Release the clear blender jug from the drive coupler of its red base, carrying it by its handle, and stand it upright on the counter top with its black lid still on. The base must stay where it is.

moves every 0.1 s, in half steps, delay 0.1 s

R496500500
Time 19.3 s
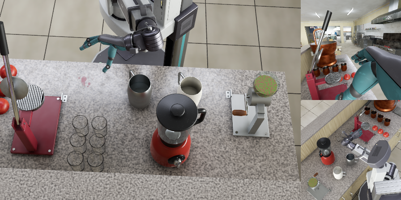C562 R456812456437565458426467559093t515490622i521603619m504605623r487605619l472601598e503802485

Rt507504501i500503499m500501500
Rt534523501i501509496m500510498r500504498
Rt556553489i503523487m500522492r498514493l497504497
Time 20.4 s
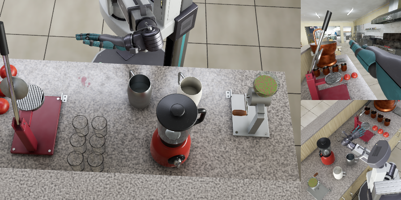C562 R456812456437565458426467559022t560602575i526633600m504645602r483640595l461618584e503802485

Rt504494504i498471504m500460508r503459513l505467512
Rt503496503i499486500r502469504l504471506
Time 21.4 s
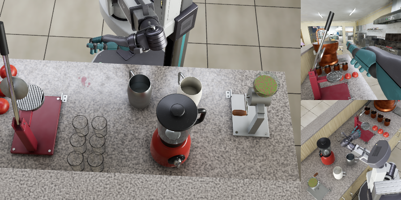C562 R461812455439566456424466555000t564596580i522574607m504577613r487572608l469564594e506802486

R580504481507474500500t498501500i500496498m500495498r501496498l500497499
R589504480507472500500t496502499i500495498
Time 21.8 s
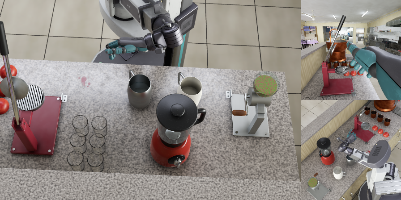C562 R479813451447568449415463538000t562596580i522569605m504571611r488567606l470561593e519802490

R587502481507472500500t504498501i500499500m500498500r500498500l500498499
R578502482507474500500
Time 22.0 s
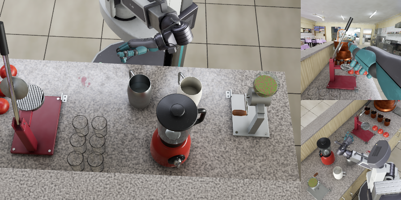C562 R489814449453569445412462527000t559598579i522565603m504568609r488564604l470559591e526803492

R564504486506478499500r500501501
R547502489504484500500
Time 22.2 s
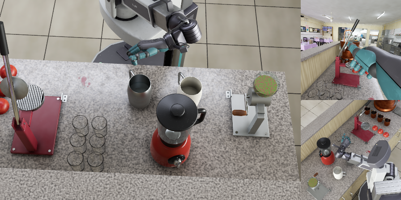C562 R499814447458570443410460518000t563596580i523566604m504568610r488563605l470558591e532802493

R531500493503488501500
R514500496
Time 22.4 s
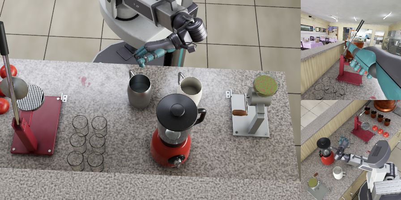C562 R505814446461571442409460511000t565595580i523566604m504568610r488564605l470558591e536802494

R503500498
hold
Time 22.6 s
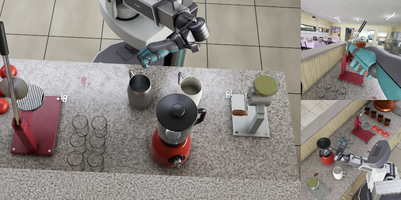C562 R507815446463572441409460509000t565595580i523566604m504568610r488564605l470558591e537802495

hold
hold
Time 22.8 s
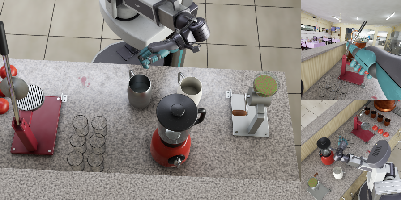C562 R507815446463572441409460509000t565595580i523566604m504568610r488564605l470558591e537802494

hold
hold
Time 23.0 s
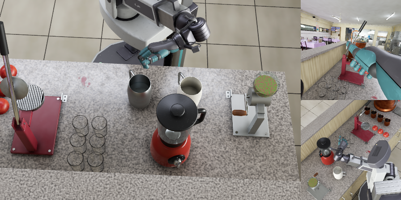C562 R507815446463572441409460509000t565595580i523566604m504568610r488564605l470558591e537802494

R493498500
hold
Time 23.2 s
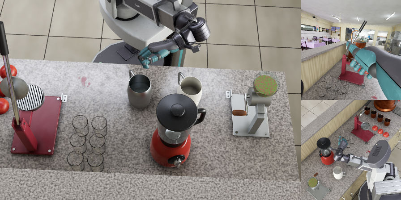C562 R507815446463572441409460509000t565595580i523566604m504568610r488564605l470558591e537802494

hold
hold
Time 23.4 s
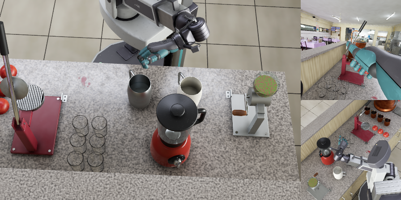C562 R507814446463572441409460509000t565595580i523566604m504568610r488564605l470558591e537802494

R504498495501496502500
R516498488501492506500
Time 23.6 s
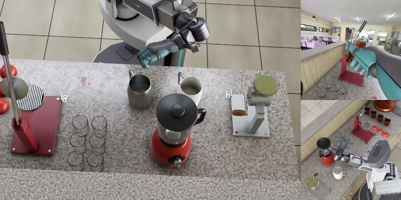C562 R507814445463572441409460508000t565595580i523566604m504568610r488564605l470558591e537802494

R530496481501490513500
R541494474502486518500
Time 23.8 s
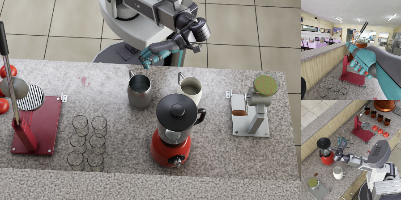C562 R509814444463571440409458506000t565595580i523566604m504568610r488564605l470558591e538802494

R551494465502482522500
R563494458504478526500
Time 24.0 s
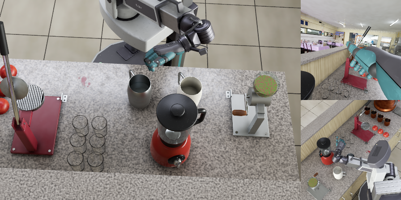C562 R514814442461569439412452501000t565595580i523566604m504568610r488564605l470558591e542804493

R568494455505476527500
R573494454508474528500
